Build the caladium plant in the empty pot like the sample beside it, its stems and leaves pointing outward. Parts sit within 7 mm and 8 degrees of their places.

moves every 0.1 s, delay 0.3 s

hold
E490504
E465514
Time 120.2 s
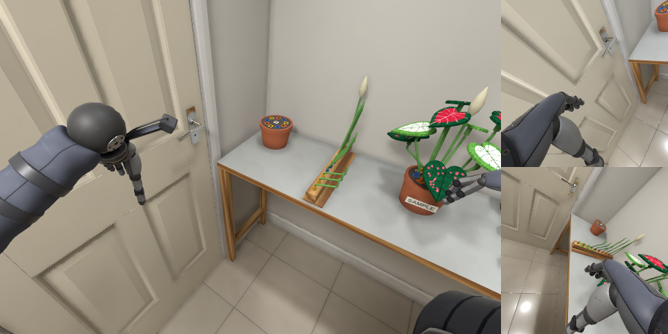C538 R615594325500600500453500588096t515488623i521606624m504606625r487607622l472604602e621598247 L437593349500600500548500412096t515512623i521394624m504394625r487393622l472396602e402574267 E472538

E434526
E411535
E406536
E424529
hold
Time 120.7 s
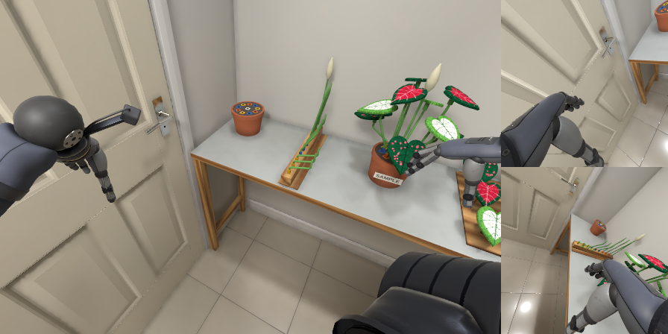C542 R596592343500600500438500579096t515488623i521606624m504606625r487607622l472604602e615596267 L417591336500600500562500421096t515512623i521394624m504394625r487393622l472396602e396572250 E462542

hold
hold
hold
hold
hold
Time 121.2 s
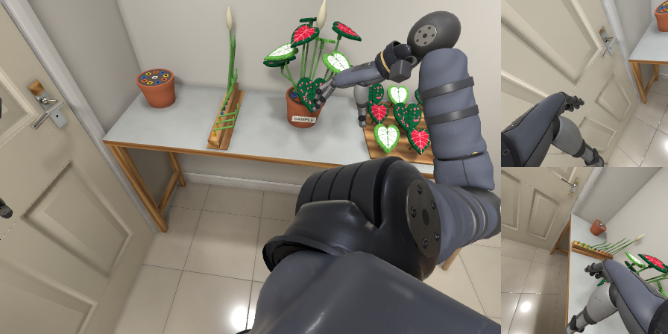C548 R555590368500600500417500556096t515488623i521606624m504606625r487607622l472604602e597593301 L387589306500600500583500444096t515512623i521394624m504394625r487393622l472396602e393570218 E444548

hold
R500499500 L500499500
R500496500e500496500 L500496500e500496500
R500491500e500491500 L500491500e500491500
R500485499e500485499 L500485499e500485500
R500481499e500481499 L500481499e500481500
R500477499e500478501 L500477499e500478500
R500473500e500476503 L500473500e500476501
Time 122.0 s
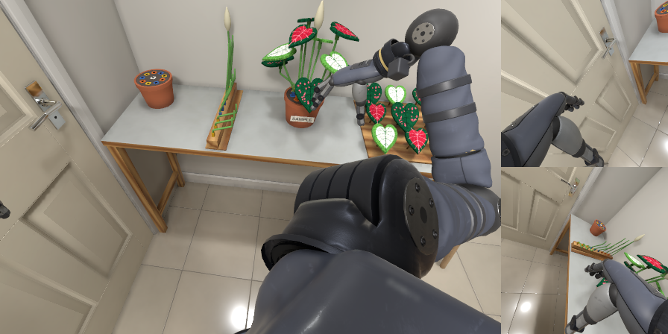C549 R554589368500600500417500556096t515488623i521606624m504606625r487607622l472604602e597593302 L386588305500600500583500445096t515512623i521394624m504394625r487393622l472396602e393569217 E444549

R500474500e500476503 L500473500e500476501
R500478500e500478501 L500478500e500478500
R500479500e500479500 L500480500e500480500
R500479500e500479500 L500479500e500479500
R500480499e500480499 L500481500e500480500
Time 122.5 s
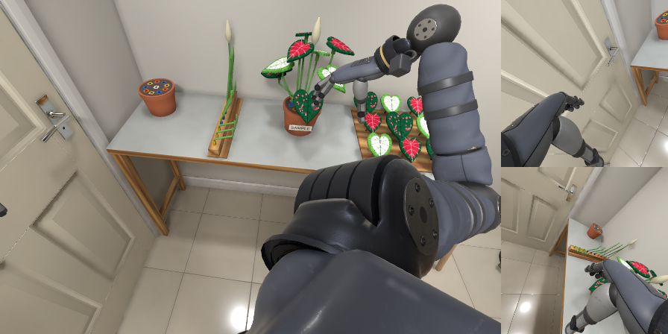C549 R554588368500600500417500556096t515488623i521606624m504606625r487607622l472604602e597591303 L386587305500600500583500445096t515512623i521394624m504394625r487393622l472396602e393567218 E444549

R500480499e500480499 L500480500e500480500
R500479500e500479500 L500479499e500479500
R500478500e500479500 L500478499e500479500
R500479500e500479500 L500479500e500479500
R500479500e500479500 L500479500e500479500
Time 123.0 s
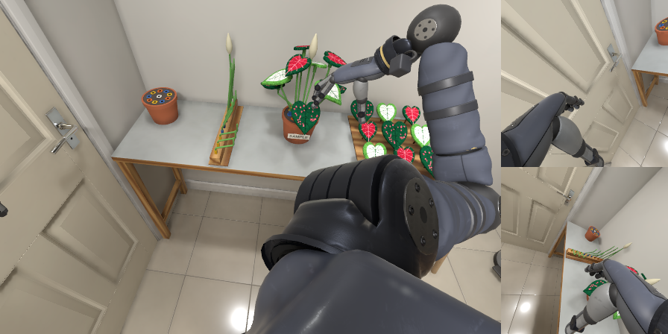C549 R554588368500600500417500556096t515488623i521606624m504606625r487607622l472604602e597592303 L386587306500600500583500445096t515512623i521394624m504394625r487393622l472396602e393569218 E444549

R500480500e500479500 L500480500e500479500
R500481500e500480499 L500481500e500480499
R500480499e500480499 L500480499e500480500
R500479499e500480500 L500479499e500480500
R500480500e500480500 L500480500e500480500
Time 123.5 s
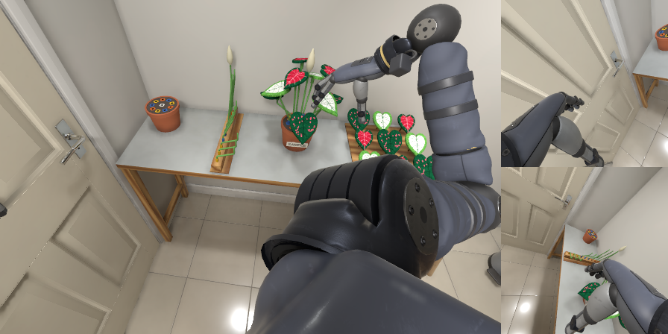C549 R554588368500600500417500556096t515488623i521606624m504606625r487607622l472604602e597592303 L386587305500600500583500445096t515512623i521394624m504394625r487393622l472396602e393569217 E444549

R500480500e500480500 L500480500e500480500
R500482500e500481498 L500482500e500481499
R500487500e500484496 L500487500e500484499
R500493500e500491497 L500493500e500491499
hold
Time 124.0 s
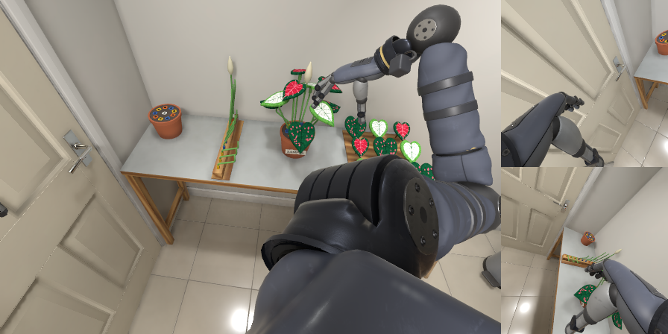C549 R554588368500600500417500556096t515488623i521606624m504606625r487607622l472604602e597592303 L386587305500600500583500445096t515512623i521394624m504394625r487393622l472396602e393569217 E444549

hold
hold
hold
R500499499 L500499499
R497500499500500501500 L499503497t500494501i500506501m500507500r500507500l500505503
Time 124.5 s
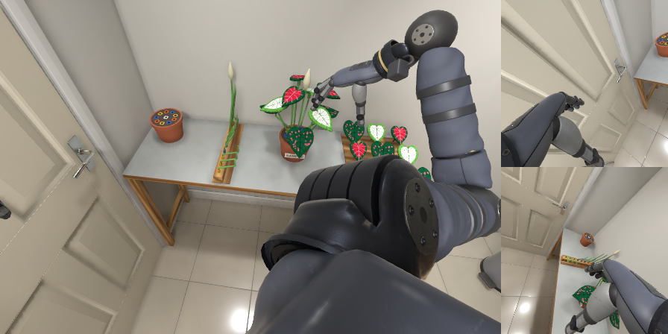C549 R554590368500600500417500556096t515488623i521606624m504606625r487607622l472604602e597593302 L386589306500600500583500445096t515512623i521394624m504394625r487393622l472396602e393570217 E444549

R490503498501498502500 L497512494498500498500t500489501i500512501m500512500r500512500l500509505
R481506500503496505500 L494525490497499497500t500488501i500513501m500512500r500512500l500509504
R471508504504494510500 L491538485495499495500t500487500i500512500m500512500r500512500l501510504
R464508509504491514500 L490546480494499494500t500488500i500511500m500512500r500512500l501508503
R461507516504489517500 L491550476493498494500t500488500i500511500m500512500r500512500l500513502
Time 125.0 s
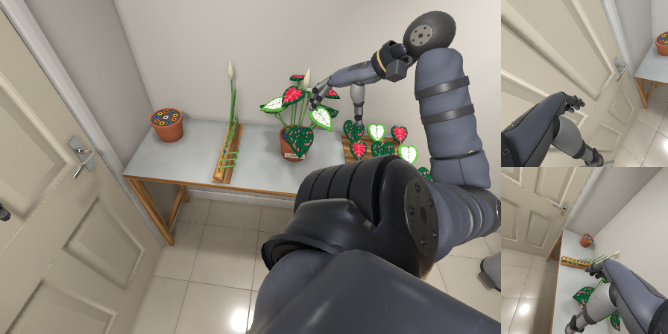C549 R552590368498600501416498555096t515488623i521606624m504606625r487607622l472604602e596594302 L386591304501600499583498445091t515506624i521401626m504400625r488400622l472400605e393571216 E444549

R463501520504490517500 L493551475493498494500t500487500i500511500m500512500r500512500l500515501e500520479
R469491519503493513500 L495550474493499494500t500489500i500511500m500512500r500512500e500518477
R477483514501495508500 L497549471493499495500t500490500i500512500m500512500r500512500l500510499
R486482507 L499549469493499495500t500491500i500512500m500512500r500512500l500510500
R494487502 L500548468493499494500t500491500i500506500m500505500r500505500l500505500
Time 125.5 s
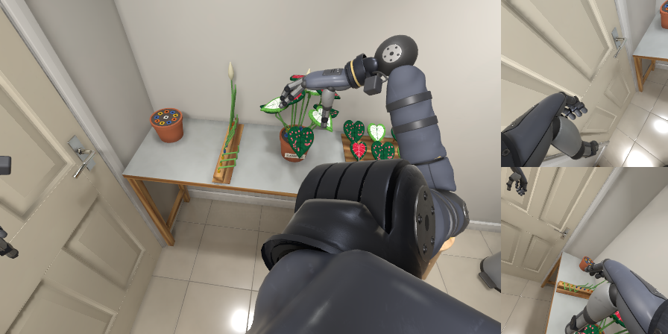C549 R533593374473596505412473540096t515488623i521606624m504606625r487607622l472604602e589602306 L382615293512599488584484448053t515488624i521419626m504419625r488419622l472419610e393582207 E444549

R498493500 L502547467493499494500t500497500i500505500m500505500r500505500l500504500
L503546467493499495500t500496500l500502500
L505545467493499496500t500498499i500503499m500502499
L506544465492500496500t501489497i500506498m500503499e505512480
L507544463492500495500t500498500i500501500m500501500e505510480
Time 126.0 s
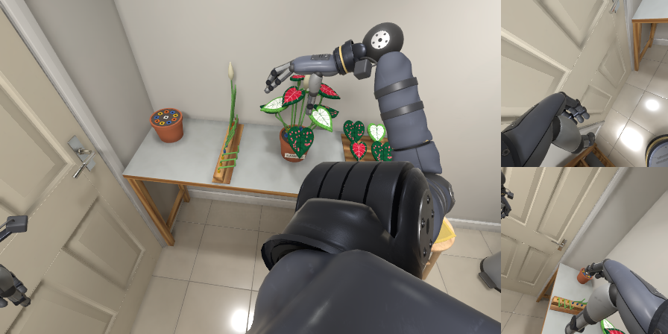C549 R526586379466594505413466535096t515488623i521606624m504606625r487607622l472604602e587599314 L382642276523594475582468453026t515474625i521433626m504433625r488432622l472431609e395593195 E444549

L507542463493500495500t500493499i500503500m500502500e506511480
L509541461493500496500t499504502i500497501m500499501e507511480
L510540460492500496500
L511539459492500496500m500499500
L512538459493501496500t500502500
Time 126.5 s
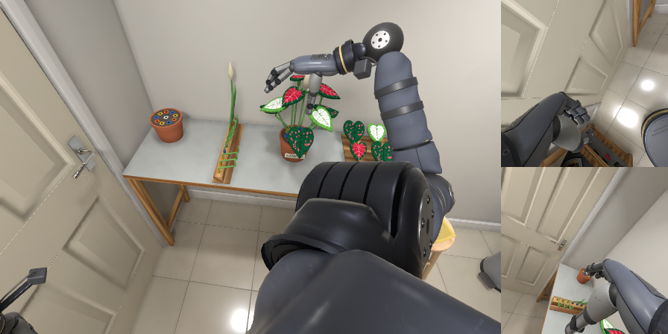C549 R526587379466594505413466536096t515488623i521606624m504606625r487607622l472604602e586599314 L386666256531587463579455459016t516468624i521438625m504436625r488435622l472433609e398600184 E444549

L513537458493501496500
L513536458493501496500
L514535457493501496500
L514533456493501496500
L515532456493502496500
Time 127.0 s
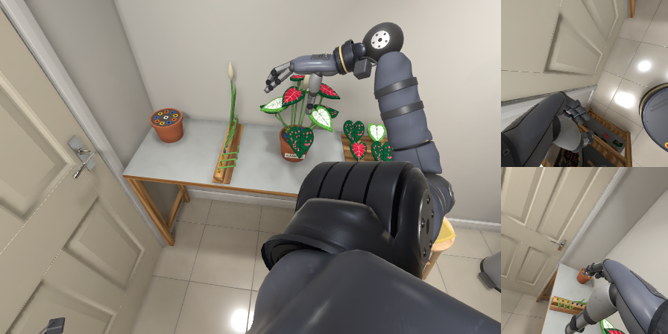C549 R526587378466594505413466536096t515488623i521606624m504606625r487607622l472604602e586599314 L391685235536580452575444464020t515471625i521436625m504436625r488435622l472433609e403606173 E444549

L516532455493503497500e508505487
L516531454494503497500
L516530454494503497500
L517530454494503497500
L517529454494504497500
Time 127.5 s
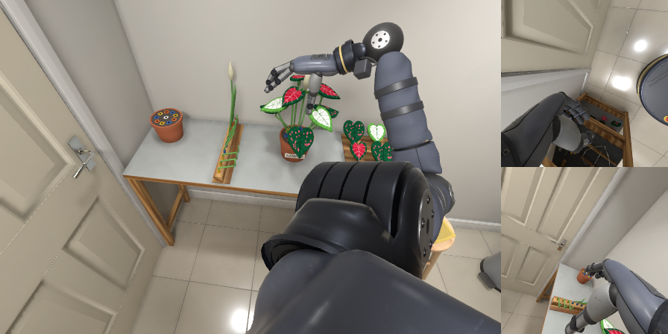C549 R526587379466594505413466536096t515488623i521606624m504606625r487607622l472604602e587599314 L401705209541568439569433471021t515471624i521436625m504436625r488435622l472433609e409610165 E444549

L518529454495504496500
L520529455495504496500
L521528455496505497500
L522527455496506497500
L525527456497507496500e514509497
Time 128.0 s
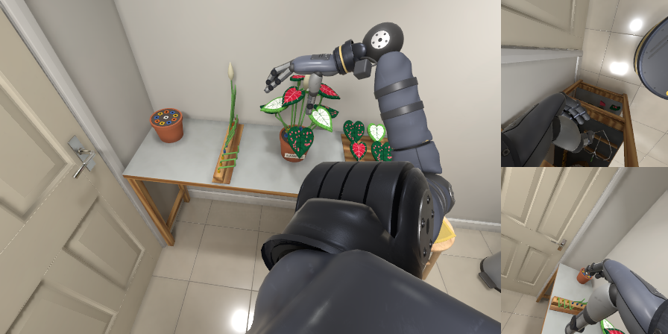C549 R526587379466594505413466536096t515488623i521606624m504606625r487607622l472604602e587599314 L410721183541558430562426475021t515471624i521436625m504435625r488435622l472433609e415614159 E444549

L528528459498507495500
L530528461499507495500
L534527463499508495500
L538526466501509494500
L543526470502509493500
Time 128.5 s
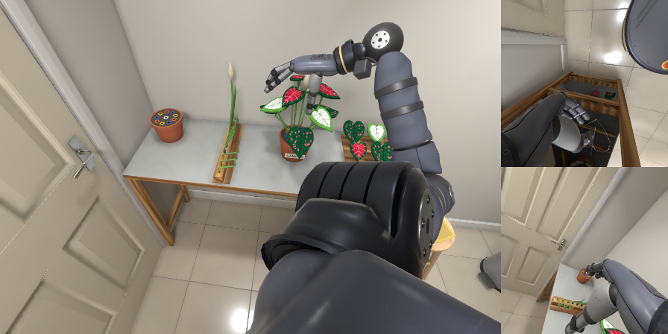C548 R526586379466594505413466536096t515488623i521606624m504606625r487607622l472604602e586599314 L421735161537551422554420474021t515471624i521436625m504435625r488435622l472433609e424619157 E444549

L547524476503509493500
L550522484505509493500
L552520489506509493500
L554517494507509492500
L556514500507508492500
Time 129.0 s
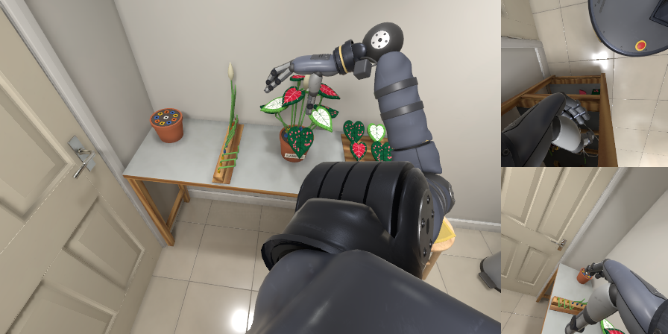C548 R526587379466594505413466536096t515488623i521606624m504606625r487607622l472604602e587599314 L445751141529547417538415465021t515471624i521436625m504435625r488435622l472433609e440628159 E444549

L555512504508508493500
L552509507508507493500
L545505508507505494500
L533503507505504496500e518502508
R500500499 L520502504503503497500e512501506
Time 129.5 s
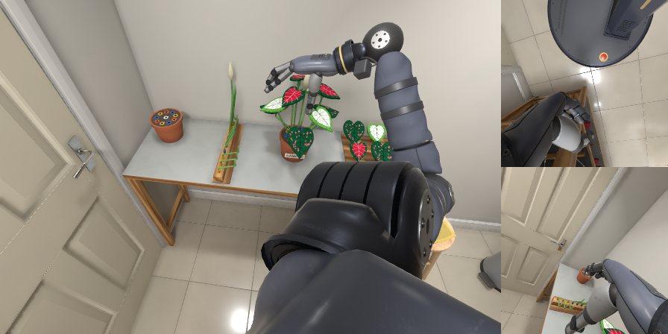C549 R526587379466594505413466536096t515488623i521606624m504606625r487607622l472604602e586599314 L474760139523554419519416449021t515471624i521436625m504435625r488435622l472433609e460634165 E444549

L507501502e506501503
L502500500e501500500
Le499500500
hold
hold
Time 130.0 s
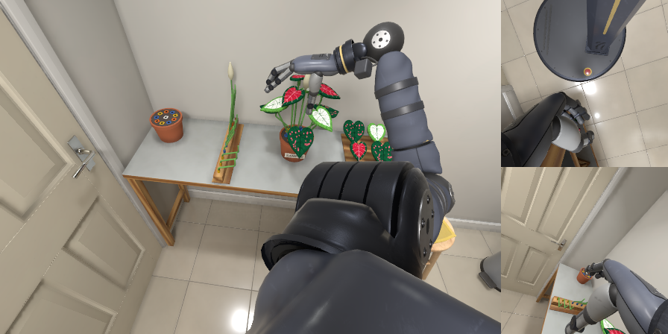C549 R526586378466594505413466536096t515488623i521606624m504606625r487607622l472604602e586599314 L489762142522559422509420441021t515471624i521436625m504435625r488435622l472433609e469635169 E444549

hold
B501500498
B507500492
B515500481
B524499468
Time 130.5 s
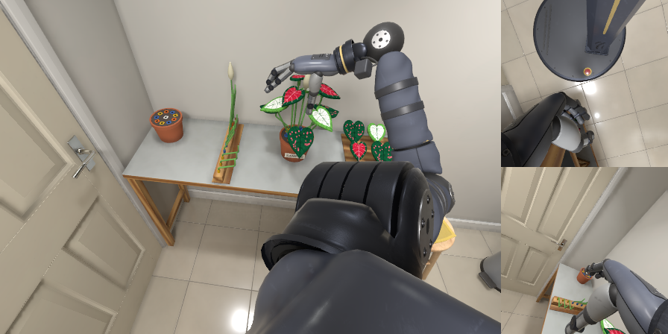C549 R526586378466594505413466536096t515488623i521606624m504606625r487607622l472604602e586599314 L490762142522559422509420441021t515471624i521436625m504435625r488435622l472433609e469635170 E444549

R497501503 L498499502 B533499457
Le499499499 B541498449
R499501502 B547498441
L499500501 B552497434
B556496429
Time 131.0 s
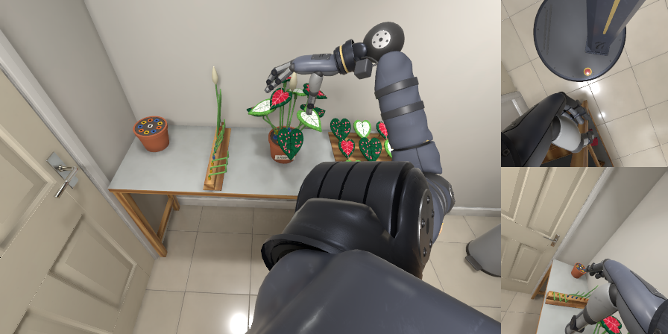C548 R526586379466594505413466535096t515488623i521606624m504606625r487607622l472604602e586599314 L489762143522559423509420441021t515471624i521436625m504435625r488435622l472433609e468635170 E444549

R501500501 B559496425
B561496424
B561495423
R500501501 B560495423
B557496429
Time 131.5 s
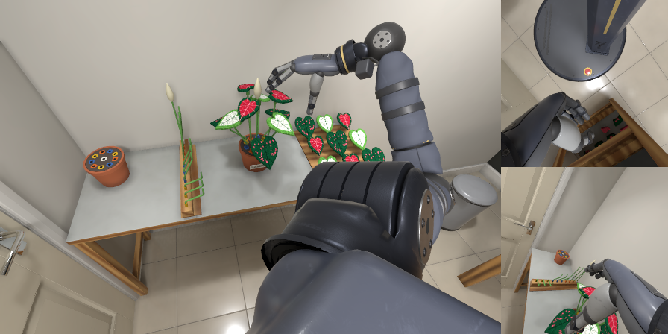C548 R526586378466594505413466536096t515488623i521606624m504606625r487607622l472604602e587599314 L489762142522559422509420441021t515471624i521436625m504435625r488435622l472433609e474635167 E444549

B554496435
B549497439
B543497447
R500499499 B535498456
L501500499 B527498466
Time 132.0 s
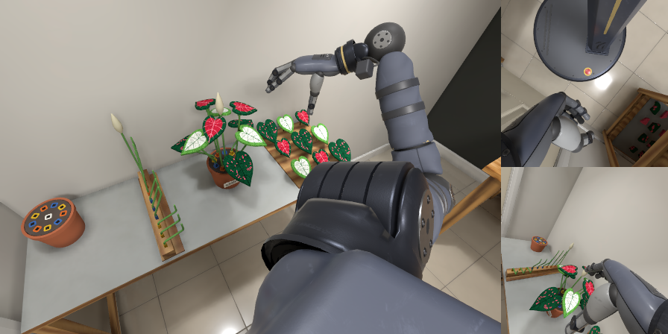C549 R527586378466594505413466536096t515488623i521606624m504606625r487607622l472604602e587599313 L489762142522559422509420441021t515471624i521436625m504435625r488435622l472433609e470635170 E444549

B519499478
R502500498 B510499489
R500500498 L502500499 B503499499
B502499507
B505499517
